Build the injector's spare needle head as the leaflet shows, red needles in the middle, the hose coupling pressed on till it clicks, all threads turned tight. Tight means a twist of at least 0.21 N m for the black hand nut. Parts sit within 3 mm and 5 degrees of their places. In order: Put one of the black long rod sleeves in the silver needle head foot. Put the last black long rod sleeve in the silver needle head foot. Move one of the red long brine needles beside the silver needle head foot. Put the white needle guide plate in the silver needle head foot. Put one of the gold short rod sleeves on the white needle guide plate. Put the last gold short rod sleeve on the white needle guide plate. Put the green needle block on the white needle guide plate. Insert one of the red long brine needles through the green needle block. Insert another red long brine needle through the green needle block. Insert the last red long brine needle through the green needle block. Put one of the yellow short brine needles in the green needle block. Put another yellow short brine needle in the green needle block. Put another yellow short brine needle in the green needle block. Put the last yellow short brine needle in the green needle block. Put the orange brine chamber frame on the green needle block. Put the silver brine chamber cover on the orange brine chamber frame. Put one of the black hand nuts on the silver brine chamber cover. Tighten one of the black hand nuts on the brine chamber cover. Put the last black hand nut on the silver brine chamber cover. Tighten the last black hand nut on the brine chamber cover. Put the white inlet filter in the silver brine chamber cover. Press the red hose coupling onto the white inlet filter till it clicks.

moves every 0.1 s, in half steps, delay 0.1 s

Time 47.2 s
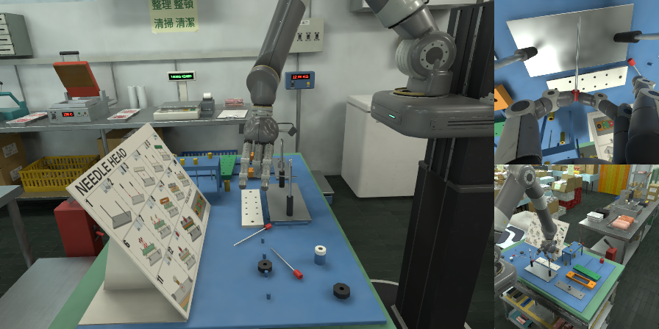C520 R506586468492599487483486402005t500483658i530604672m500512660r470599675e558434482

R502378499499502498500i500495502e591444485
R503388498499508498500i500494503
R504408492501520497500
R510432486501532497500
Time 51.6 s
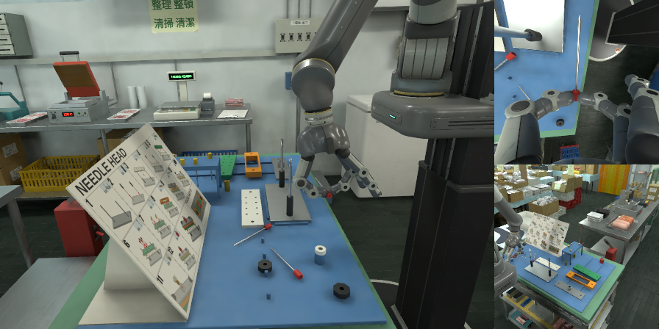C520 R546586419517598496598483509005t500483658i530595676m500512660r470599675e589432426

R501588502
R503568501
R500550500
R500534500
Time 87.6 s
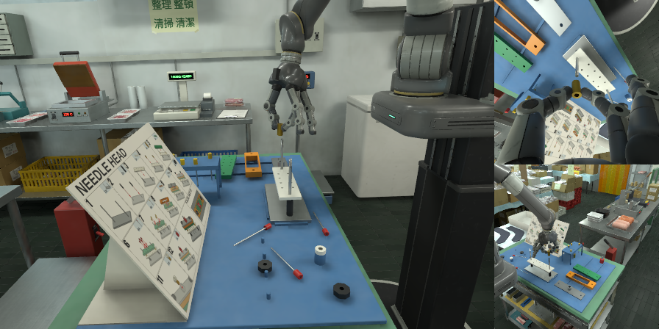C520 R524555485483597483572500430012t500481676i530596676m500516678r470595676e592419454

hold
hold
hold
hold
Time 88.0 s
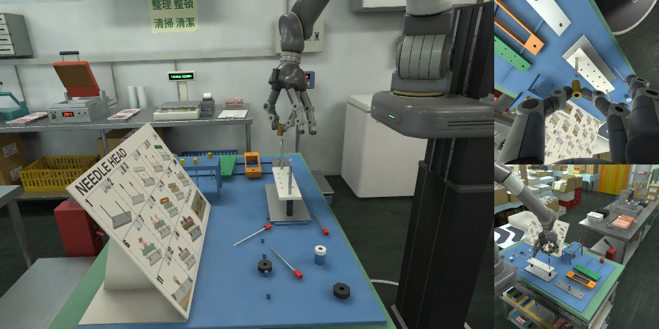C520 R524555485483597482572499430012t500481676i530596676m500516678r470595676e592419454

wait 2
R501500502
R502502503499500498500
R503504505496500498500
R504506507496500498500
R506508508498500497500
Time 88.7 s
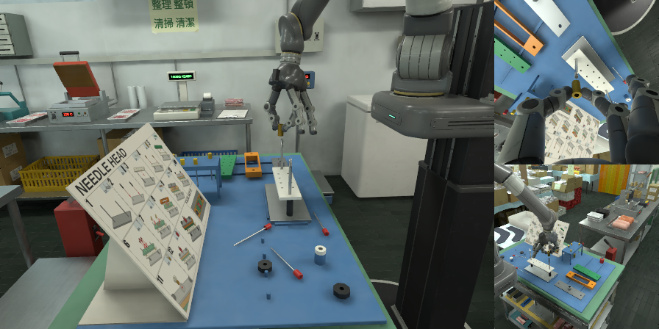C520 R524555485484597481572498430012t500481676i530596676m500516678r470595676e590420454

R504508507498500497500
R502508503
R499510503499500498500
R501510502
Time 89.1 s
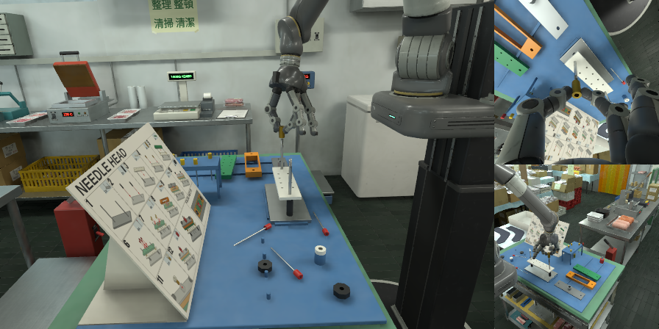C520 R525557486486597479571495430012t500481676i530596676m500516678r470595676e587421454

R500508500
R500508500
hold
R500502500
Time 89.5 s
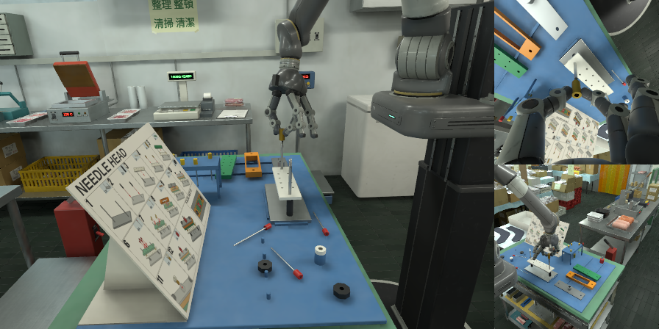C520 R525559487487597479571495430012t500481676i530596676m500516678r470595676e584422453

hold
hold
R500508500
R500520500
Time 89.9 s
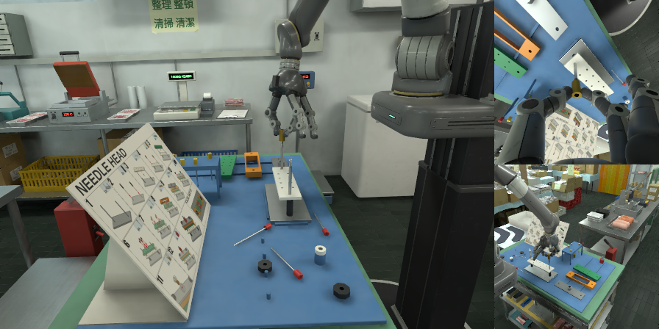C520 R525560487487597479571495430012t500481676i530596676m500516678r470595676e584422453

R500538500
R500554500498498501500
R501562502
R501564502
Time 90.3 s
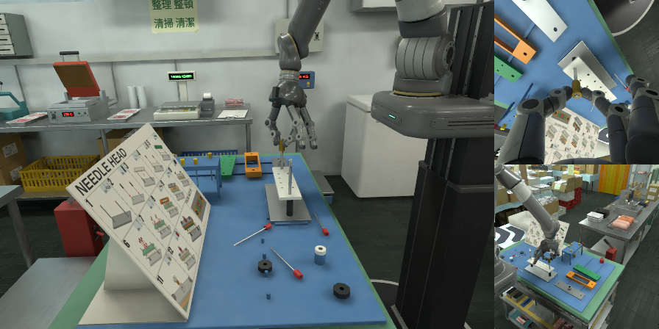C520 R525569486487597478572494431012t500481676i530596676m500516678r470595676e576426452

R502558499
R502548499
R501532502
R501518502
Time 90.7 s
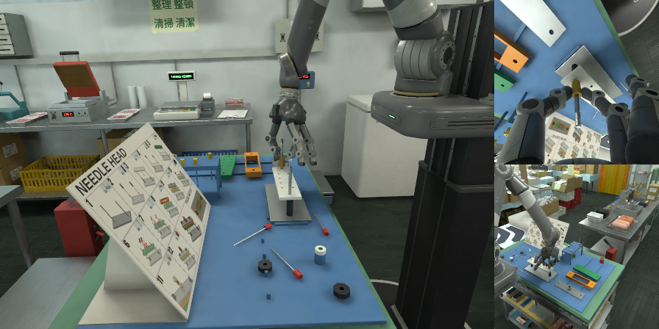C520 R525582486487597478572494431012t500481676i530596676m500516678r470595676e564434452

R500508500
hold
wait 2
Rt500504499m500493498
Rt500501500m500499500
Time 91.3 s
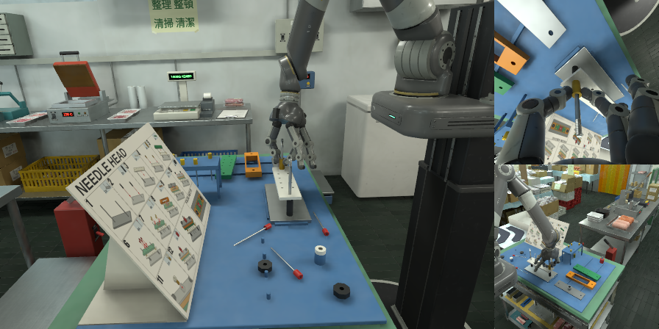C520 R525583487487597478572495431012t500481676i530596676m500516678r470595676e562435452

Rt500498500m500501500
Rt500497500m500503500
Rt500496499m500503499
Rt500494500i500508496m500506500r500509496
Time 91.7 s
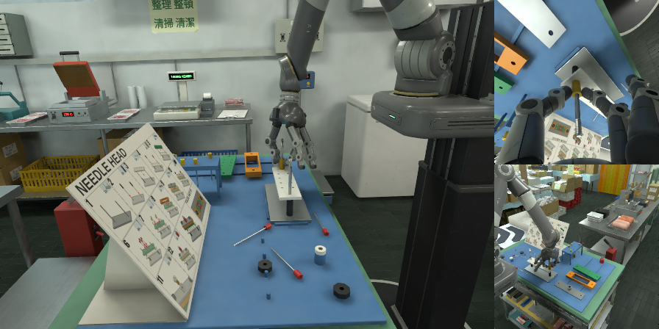C520 R525583486487597478572495431017t500479676i530596676m500519678r470595676e562435452

Rt500496500i500517490m500505500r500519490
Rt500497500i500517490r500520488
Ri500516489r500516489
Ri500513490r500512490
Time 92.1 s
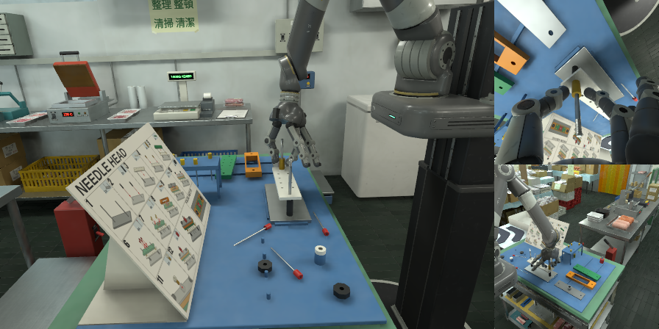C520 R525583486487597478572495431026t500474676i530612667m500524678r470613666e562435452

Ri500510492r500509493
hold
Ri500503497r500503498
hold
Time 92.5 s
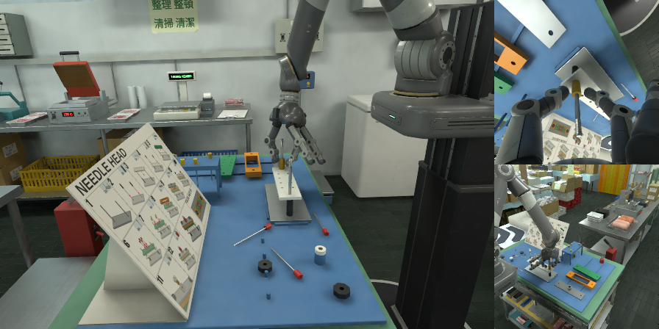C520 R525583486487597478572495431027t500474676i530623658m500524678r470624657e562435452

R500496500i500501499
R500488500
R500472500
R501456502
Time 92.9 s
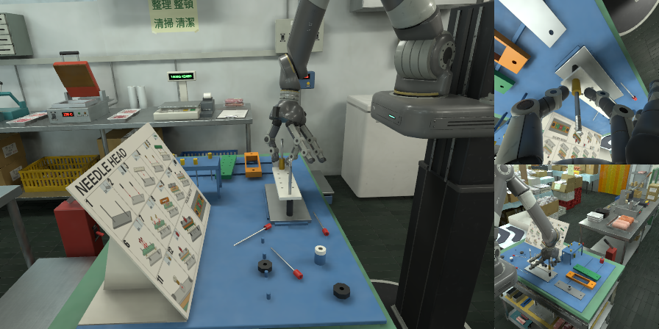C520 R525581486487597478572495431027t500474676i530625657m500524678r470624658e563435452

R501444502
R500436500
R499440498
R499448498
